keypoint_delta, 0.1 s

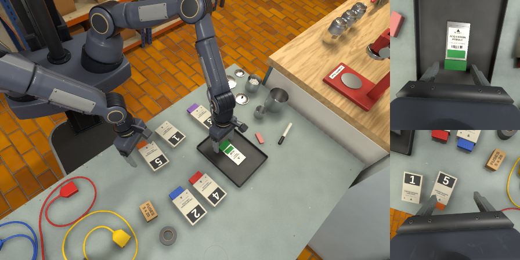R -101 836 420, 29 95 -13, -40 0 -91, 92. L 212 926 523, 19 97 -18, -70 0 -71, 78. Camera 944, 9 85 53, 99 -10 0

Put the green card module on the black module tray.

R500500500 L496474503502499499502499499
